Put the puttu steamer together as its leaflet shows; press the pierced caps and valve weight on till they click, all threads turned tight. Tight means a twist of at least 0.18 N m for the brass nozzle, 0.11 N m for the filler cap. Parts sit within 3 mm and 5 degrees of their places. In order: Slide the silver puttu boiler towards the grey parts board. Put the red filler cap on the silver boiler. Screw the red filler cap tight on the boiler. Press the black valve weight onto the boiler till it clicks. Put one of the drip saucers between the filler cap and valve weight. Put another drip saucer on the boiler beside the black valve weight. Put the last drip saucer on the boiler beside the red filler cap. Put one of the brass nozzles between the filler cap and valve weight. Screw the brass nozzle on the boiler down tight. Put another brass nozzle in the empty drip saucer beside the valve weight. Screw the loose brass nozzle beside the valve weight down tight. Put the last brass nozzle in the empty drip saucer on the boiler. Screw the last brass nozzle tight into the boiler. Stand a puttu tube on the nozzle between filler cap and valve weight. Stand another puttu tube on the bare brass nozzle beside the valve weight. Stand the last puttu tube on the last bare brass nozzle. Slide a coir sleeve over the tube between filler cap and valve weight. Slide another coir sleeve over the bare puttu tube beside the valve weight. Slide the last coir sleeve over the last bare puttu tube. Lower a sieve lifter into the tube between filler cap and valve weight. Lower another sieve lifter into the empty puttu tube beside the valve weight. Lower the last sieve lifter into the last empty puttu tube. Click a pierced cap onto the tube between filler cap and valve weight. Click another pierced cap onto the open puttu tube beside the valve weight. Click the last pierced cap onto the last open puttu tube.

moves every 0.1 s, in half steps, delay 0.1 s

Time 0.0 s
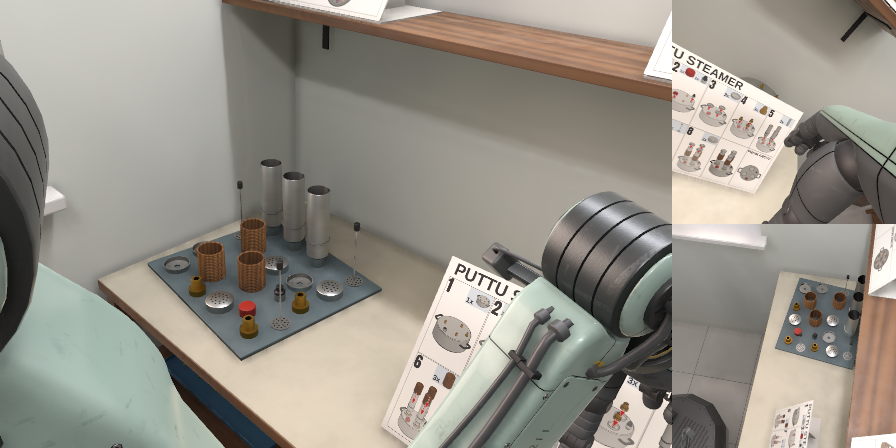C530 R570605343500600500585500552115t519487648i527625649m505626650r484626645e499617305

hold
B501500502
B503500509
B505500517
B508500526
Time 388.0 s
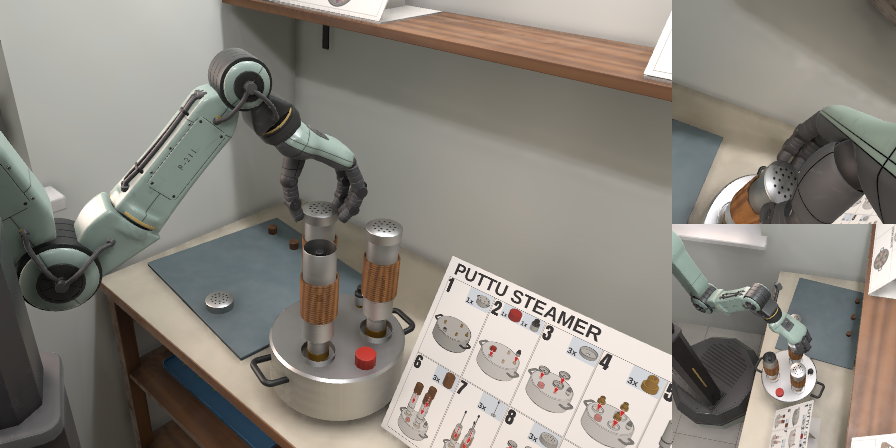C530 R497611458501600503591498541053t520521649i528592650m505593650r483585645e413610409

R500484500t500498500i500503500m500503500r500504500
R497466501t500493500i500507500m500507500r500509500
R486450508t499489500i499511500m500509500r500513500
R468446519t499492500i499508500r500511500
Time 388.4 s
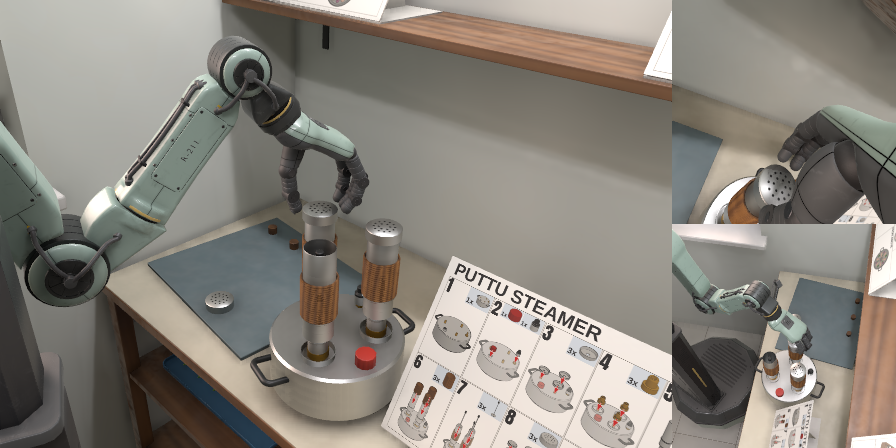C530 R496606459500600503591498541061t520517649i528597650m505597650r483592645e415609411

R435462541t499497500i500503500m500503500
R405484561i500498500m500499500
R391496569497502501500
R391504566
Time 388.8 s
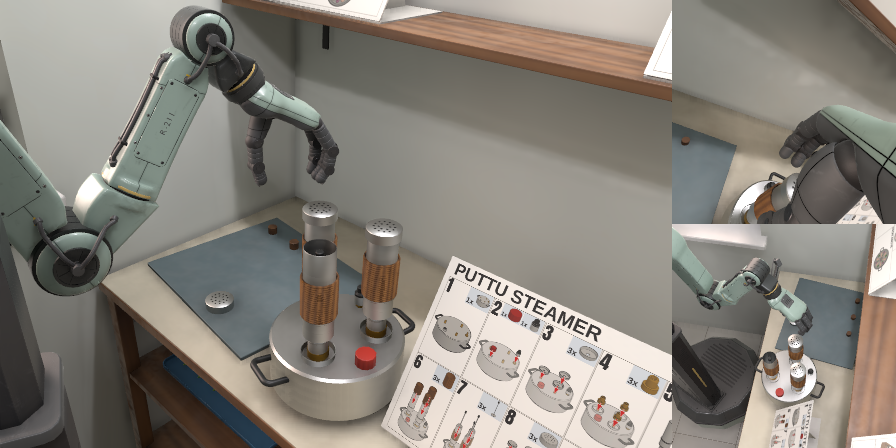C530 R481599469501600503591498541071t519512649i527602650m505602650r483600645e413609416

R397526563
R403552560499500502500
R420580551499502502500
R436602539
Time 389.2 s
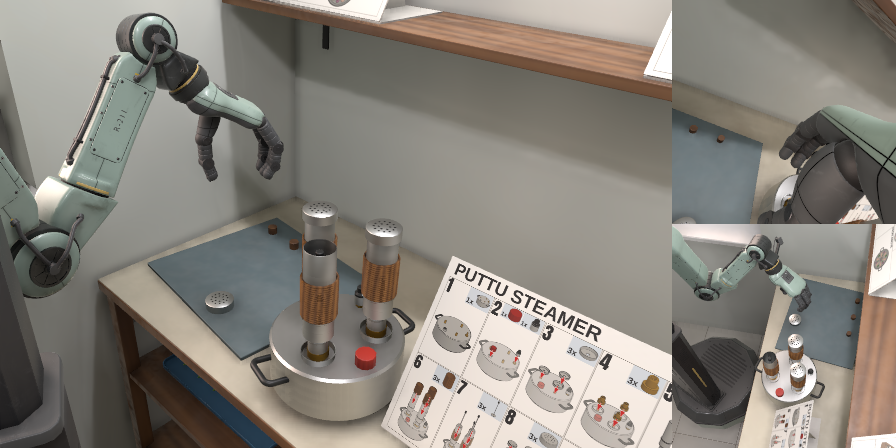C530 R458607483501600501592498540070t519512649i527601650m505601650r483600645e400611417

R454618529499502502500
R466626520
R477628512502502501500
R483630509502502501500
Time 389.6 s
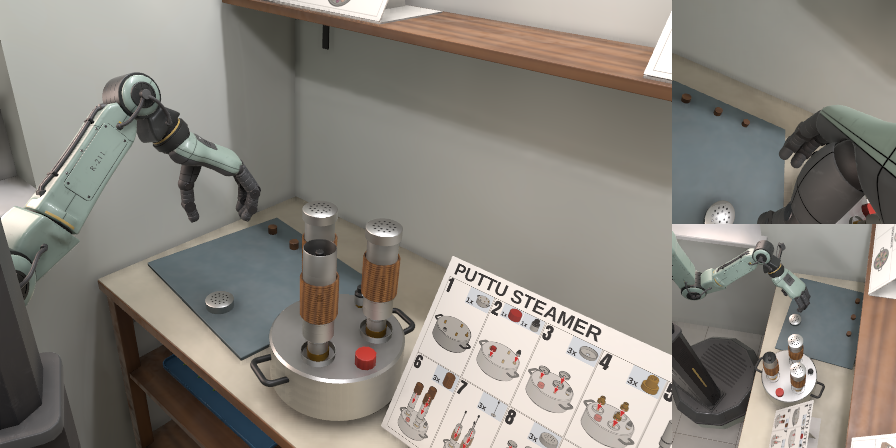C530 R449633488500600500592500538070t519512649i527601650m505601650r483600645e389615405

R489632507
R493630505
R497616501500502500500
R498596499
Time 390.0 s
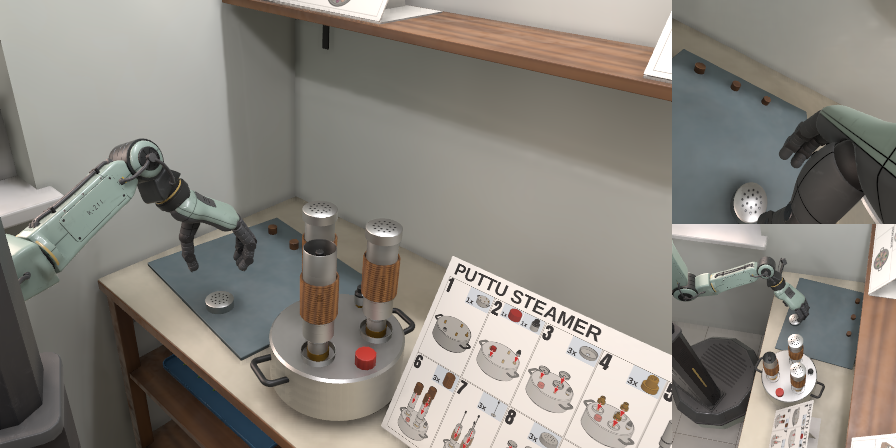C530 R446662490500600499593500537070t519512649i527601650m505601650r483600645e385615397

R500558500
R501520498
hold
hold
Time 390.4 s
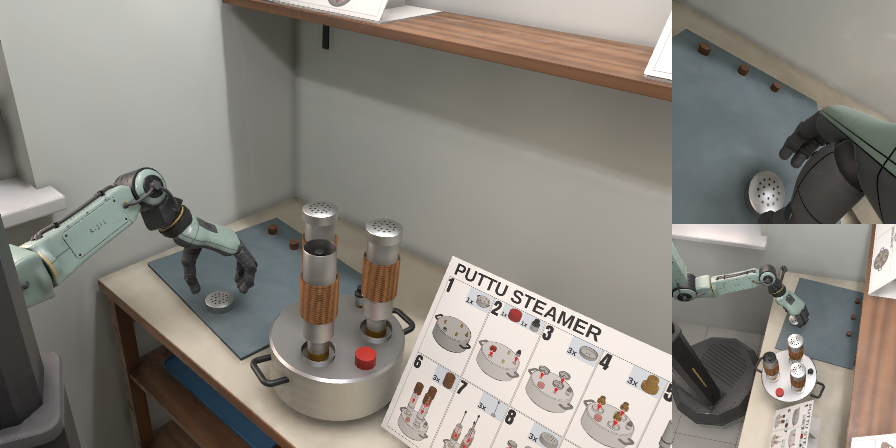C530 R446672490500600499593500537070t519512649i527601650m505601650r483600645e384615397

R500524500
R502548501
R502546501
R500530500
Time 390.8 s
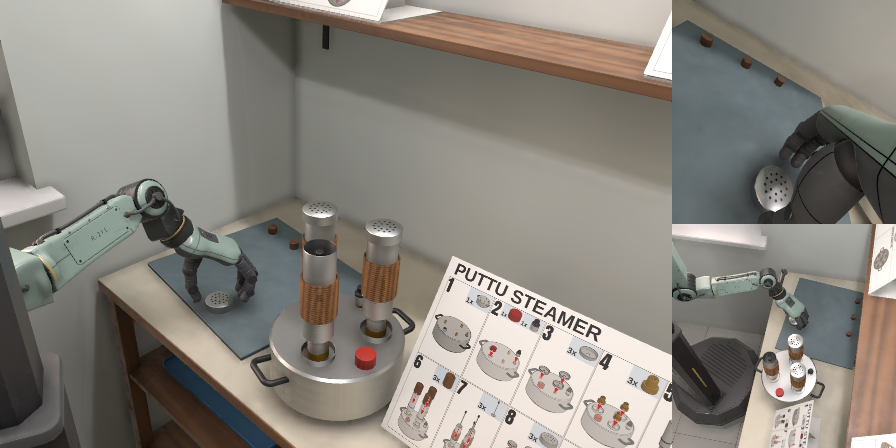C530 R446679490500600499593500537070t519512649i527601650m505601650r483600645e384615397

R498514499
R498504499
hold
hold
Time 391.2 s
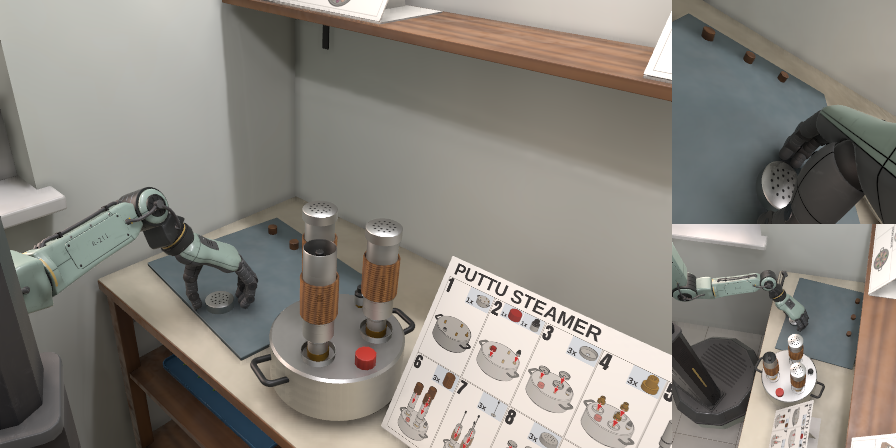C530 R446681490500600500593500537070t519512649i527601650m505601650r483600645e384615397

R500500500500498500500t500502500i500498500m500498500r501498500
Rt500505500i500495500m500495500r501495500
Rt500505500m500495500
Rt500505500i500495500m500495500r500495500
Rt500504500i500495500m500494500r500495500
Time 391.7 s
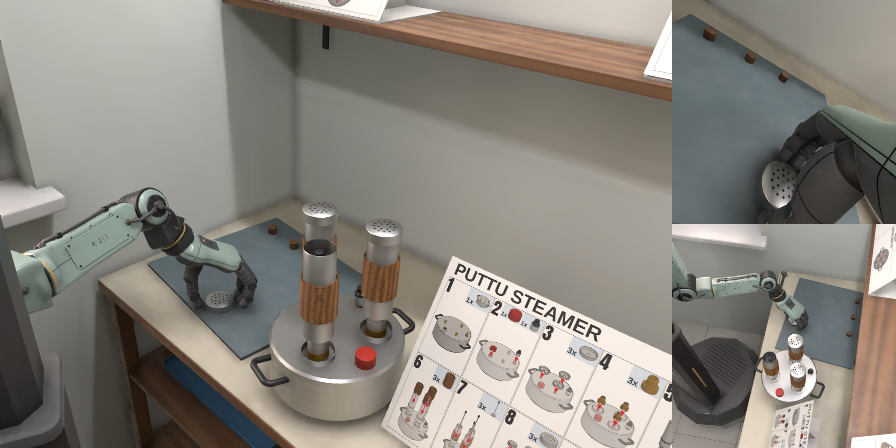C530 R446681490500600500593500537062t519515649i527597650m505597650r484596645e384615397

Rt500504500i500495500m500494500r500495500
Rt500504500i500495500m500494500r500495500
R500496500t500499500i500495500m500494500r500495500
R500482500t500508499m500498499r500495500
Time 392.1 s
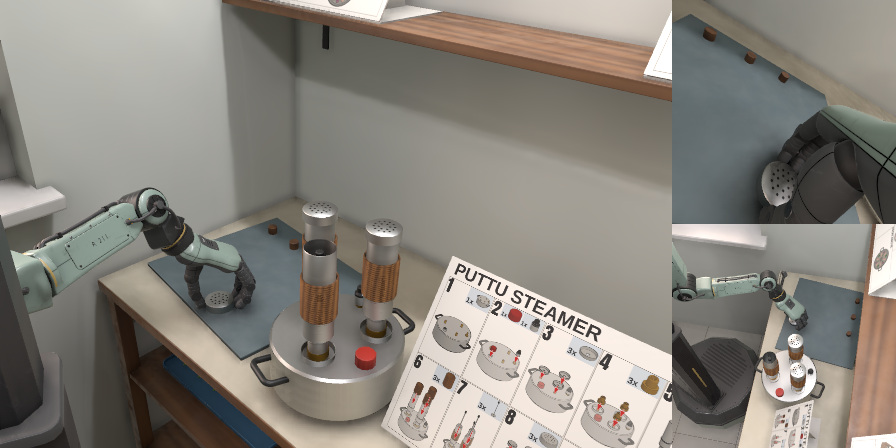C530 R446681490500600500593500537053t520519649i527592650m505591650r484591645e384615397

R500462500t502526495i500488498m500494498
R501434498500502500500t503542488i500481495m501491496
R503412499t504544487i499477494m501488496
R504394498500500500500t504543487i499473493m501484496
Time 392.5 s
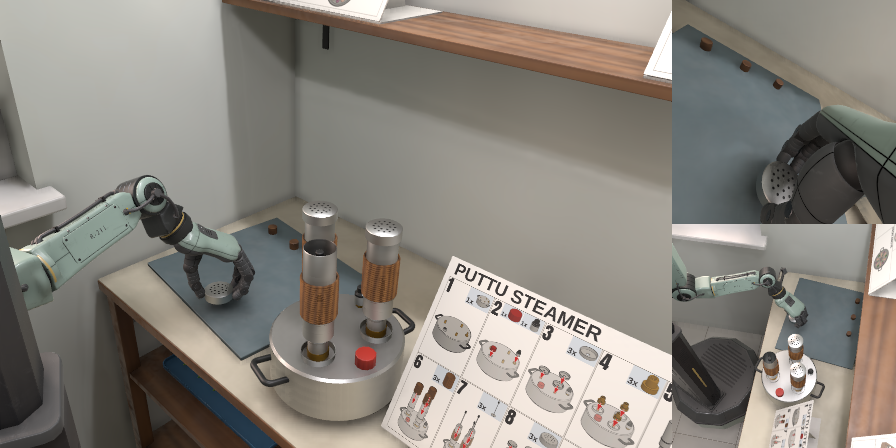C530 R446673490500600500593500537050t520522648i528590650m505590650r484586645e384615396

R506382494m500482495r500497500
R510378490
R515380486m501483495
R519380479
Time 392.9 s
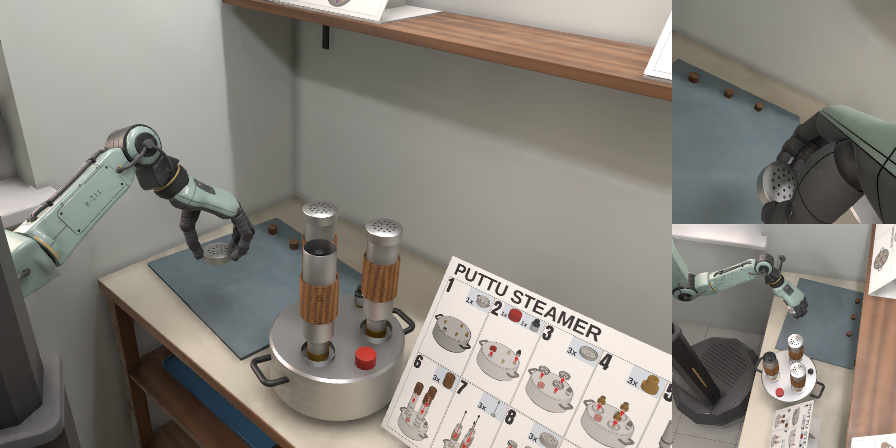C530 R448648488501600501593499537049t519523648i527590650m505590650r484584645e385615398

R524384474
R531388467
R538392457
R550404445
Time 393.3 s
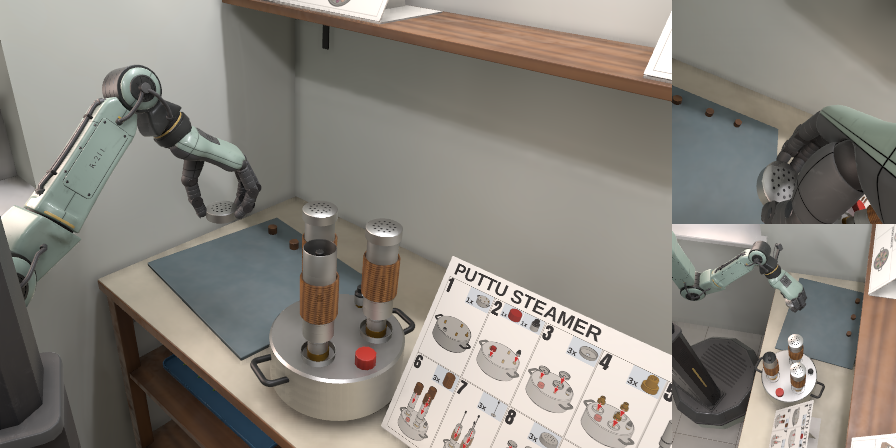C530 R453622483500600501593499537049t519522648i528590650m505590650r484583645e390614406

R559418433500498500500
R570440422
R576462415
R578480411
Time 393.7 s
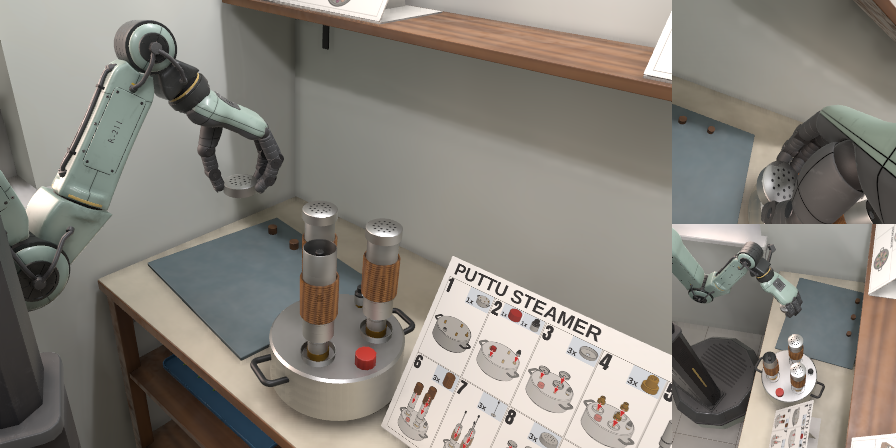C530 R465604469500600502592499538049t519522648i528590650m505590650r484583645e400613411

R577492410
R577500410
R578500411
R572500419497500501500
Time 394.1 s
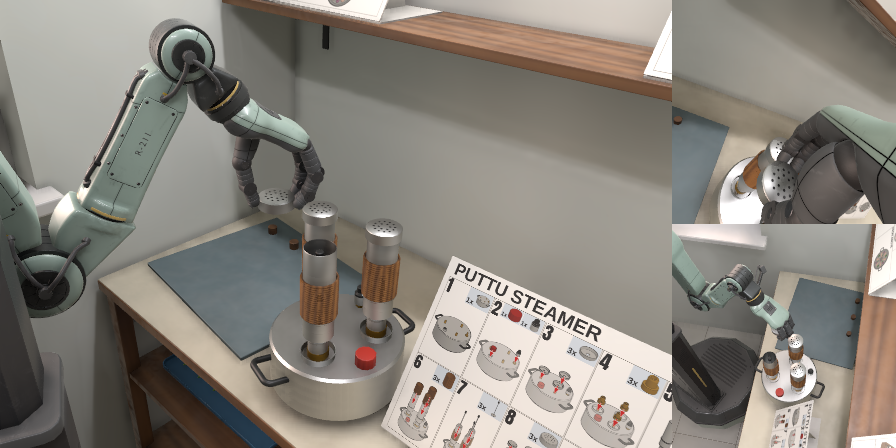C530 R482602449500600501592500538049t519522648i528590650m505590650r484583645e408611407

R561500429
R546500448t505543486
R532498465
R515498481
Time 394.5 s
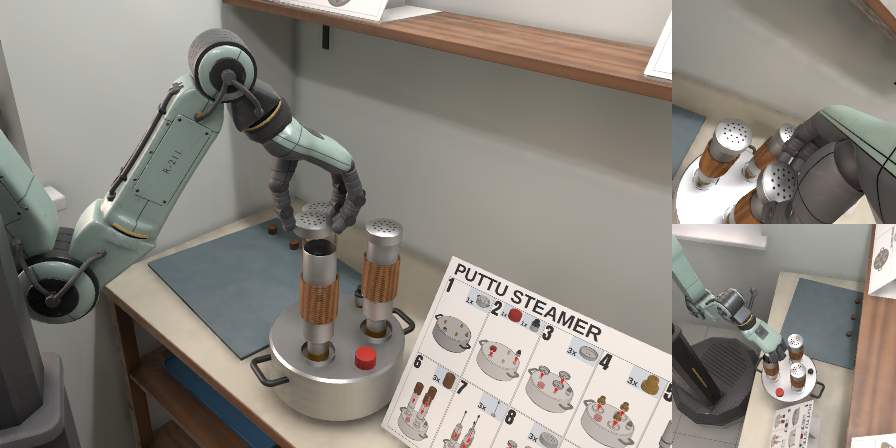C530 R496602433499600501592501538049t519522648i528590650m505590650r484583645e416610403

hold
hold
hold
R499508497498500499500
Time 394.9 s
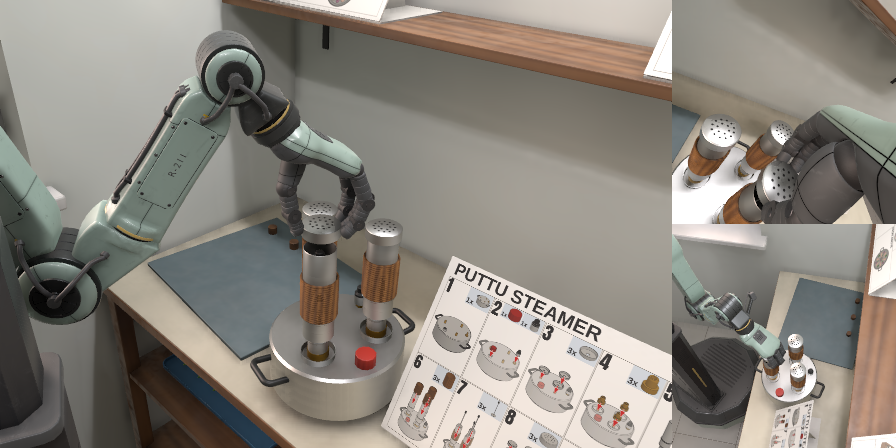C530 R498602431499600500592500538049t519523648i528590650m505590650r484583645e417609402

R499516495
R498520496
R498522499
R498520499
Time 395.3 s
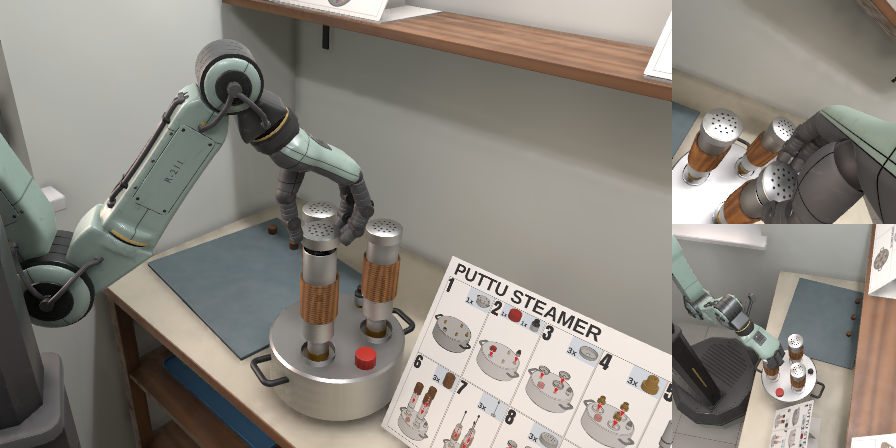C530 R498605430500600500592500538049t519523648i528590650m505590650r484583645e415610401

R500516500
R500514500
R500516500
R500518500
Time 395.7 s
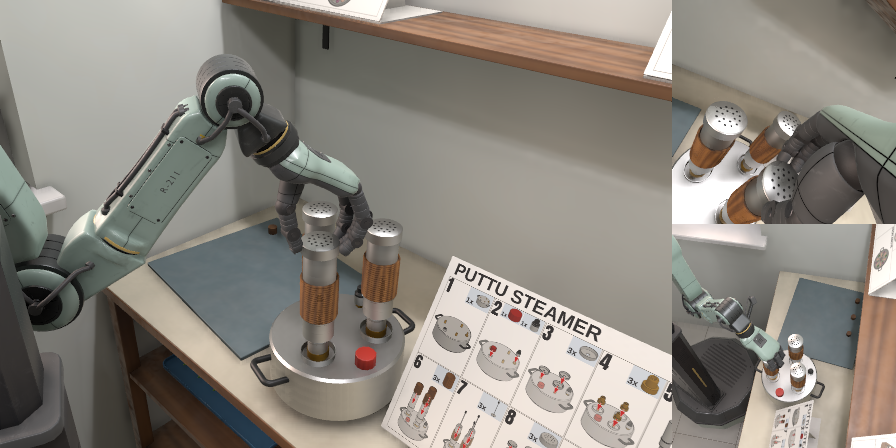C530 R498609430500600500592500538049t519523648i528590650m505590650r484583645e412611401

R498520499
R498522499
R500528500
R500526500
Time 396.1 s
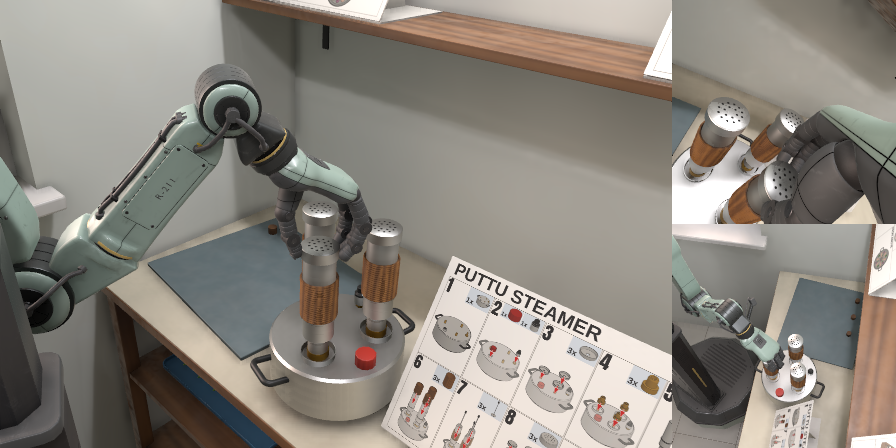C530 R498611430501600500592499538048t521523648i528589650m505590650r484583645e409612400

R498526499m500485497
R499524497
hold
hold
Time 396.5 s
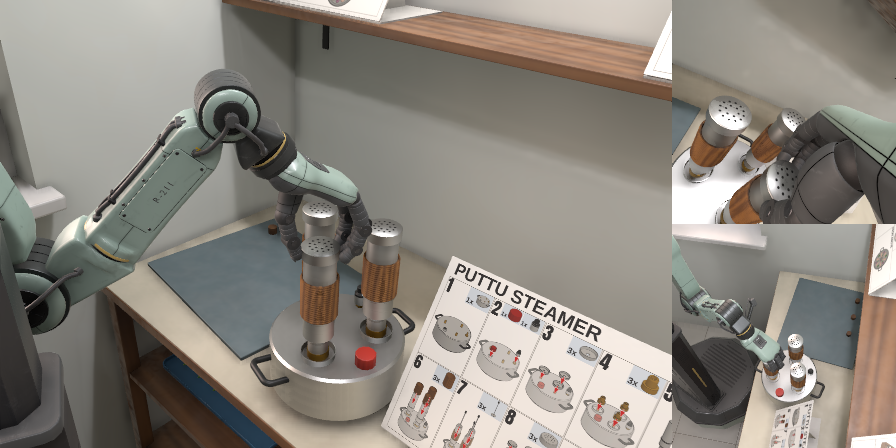C530 R498612430502600500592498538048t522523648i527589650m505590650r484583645e408612400

R499516497
R498508499
R498500499
R499492497
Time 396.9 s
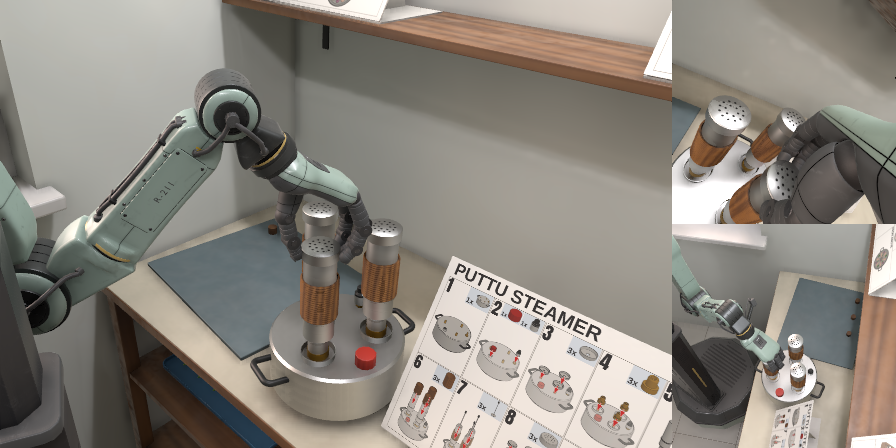C530 R498612430501600500592499538048t522523648i527589650m504590650r484583645e409612400

R499490497
hold
hold
hold
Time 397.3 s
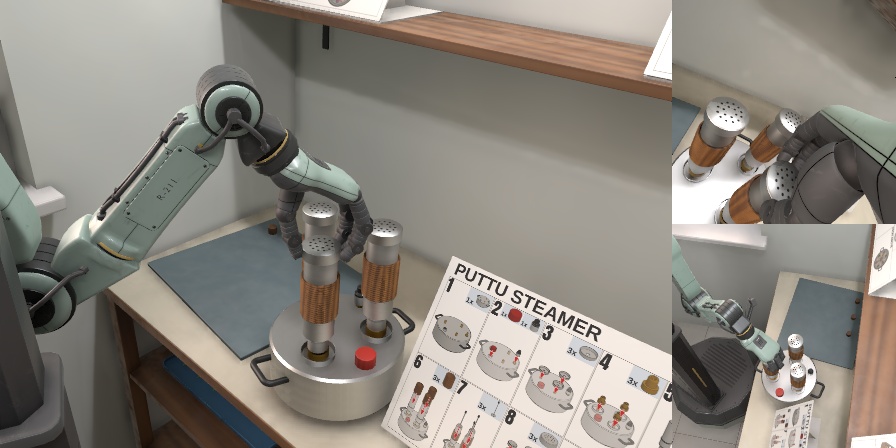C530 R498611430501600500592499538048t522523648i527589650m504590650r484583645e410612400

R497504501t501533491i499481496m501488497
R498510499499498502500t500511498i500493499m500496499
R498508499499500502500t500499500i500501500m500501500
Rr500501500
